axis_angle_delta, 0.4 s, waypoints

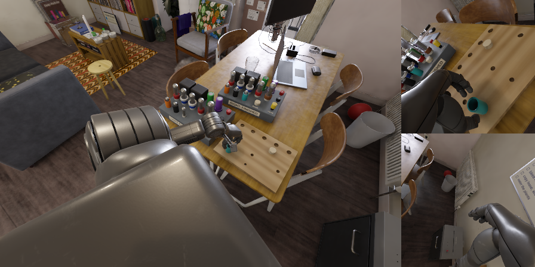R 553 -229 1335, 0 0 -100, 100 0 0, 96, tips 15 -12 123, 21 106 124, 4 106 125, -13 107 122, -28 104 102. L 353 318 820, 0 0 -100, -100 0 0, 42, tips 15 -18 124, 24 -75 125, 6 -75 125, -10 -40 66, -21 -39 59. Base. Head 58 54. Camera 31 62 1451, 31 49 -81, 85 -53 0

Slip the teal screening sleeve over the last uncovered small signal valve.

right position: 0.0 0.0 0.0; rotation: 0.41 -0.91 0.00 0.1
left position: -0.1 0.2 -1.9; gripper: 1.9; thumb: 0.0 -1.2 0.0; index: 0.0 1.2 0.0; middle: 0.0 1.2 0.0; little: 0.0 0.0 -0.1
base: 0.0 0.0 0.0
